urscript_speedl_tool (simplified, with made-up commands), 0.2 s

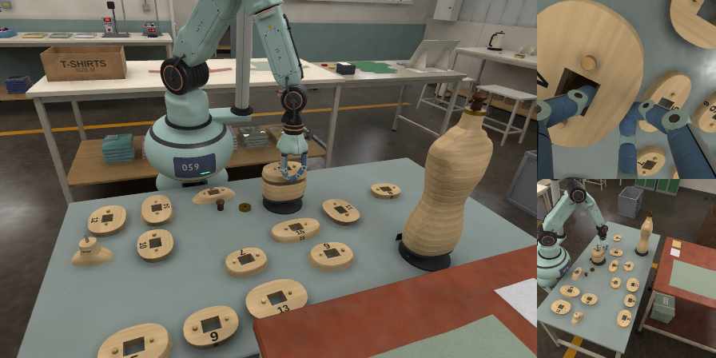R 88 500 902, 2 100 -4, 32 -5 -95, 22, tips 0 -43 146, 5 5 145, -5 5 145. Base. Camera 635, 2 49 87, 100 -3 0

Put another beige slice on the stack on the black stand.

speedl(in_tool([0.001, 0.000, 0.019, 0.00, 0.00, 0.00]), a=5)
rq_move(213)
set_thumb([0.000, 0.000, 0.000])
set_index([0.000, 0.000, 0.000])
set_middle([0.000, 0.000, 0.000])
set_base([0.000, 0.000, 0.00])
